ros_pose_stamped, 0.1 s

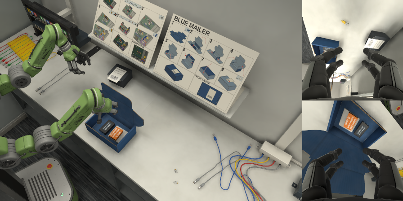R 595 -211 1085, 28 29 -91, -81 58 -7, 51, tips 18 -33 147, 18 33 147, -18 33 146, -18 -34 147. L 608 98 1108, 30 -28 -91, 79 61 7, 50, tips 18 33 146, 18 -33 147, -18 -33 146, -18 33 147. Base. Camera 381 -953 2168, 32 50 -81, 84 -54 0
right_pose: {position: {x: 0.5952, y: -0.2115, z: 1.0853}, orientation: {x: -0.452, y: 0.868, z: 0.065, w: 0.197}}
right_gripper: {position: 0.0505}
right_thumb: {thumb_x: 0.0185, thumb_y: -0.0332, thumb_z: 0.1467}
right_index: {index_x: 0.0184, index_y: 0.0333, index_z: 0.1466}
right_middle: {middle_x: -0.0184, middle_y: 0.0334, middle_z: 0.1462}
right_ring: {ring_x: -0.0184, ring_y: -0.0336, ring_z: 0.1467}
left_pose: {position: {x: 0.6085, y: 0.0980, z: 1.1078}, orientation: {x: 0.439, y: 0.874, z: -0.060, w: 0.199}}
left_gripper: {position: 0.0504}
left_thumb: {thumb_x: 0.0183, thumb_y: 0.0333, thumb_z: 0.1464}
left_index: {index_x: 0.0184, index_y: -0.0331, index_z: 0.1467}
left_middle: {middle_x: -0.0184, middle_y: -0.0329, middle_z: 0.1464}
left_ring: {ring_x: -0.0184, ring_y: 0.0332, ring_z: 0.1468}
base: {forward: 0.0000, left: 0.0000, turn_left: 0.000}

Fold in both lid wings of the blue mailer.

right_pose: {position: {x: 0.5955, y: -0.2103, z: 1.0855}, orientation: {x: -0.452, y: 0.868, z: 0.064, w: 0.197}}
right_gripper: {position: 0.0507}
right_thumb: {thumb_x: 0.0185, thumb_y: -0.0334, thumb_z: 0.1467}
right_index: {index_x: 0.0184, index_y: 0.0327, index_z: 0.1466}
right_middle: {middle_x: -0.0184, middle_y: 0.0337, middle_z: 0.1463}
right_ring: {ring_x: -0.0184, ring_y: -0.0330, ring_z: 0.1468}
left_pose: {position: {x: 0.6087, y: 0.0992, z: 1.1076}, orientation: {x: 0.439, y: 0.874, z: -0.060, w: 0.198}}
left_thumb: {thumb_x: 0.0183, thumb_y: 0.0330, thumb_z: 0.1465}
left_index: {index_x: 0.0184, index_y: -0.0332, index_z: 0.1468}
left_middle: {middle_x: -0.0184, middle_y: -0.0327, middle_z: 0.1464}
left_ring: {ring_x: -0.0184, ring_y: 0.0335, ring_z: 0.1468}
base: {forward: -0.0022, left: -0.0160, turn_left: 0.017}
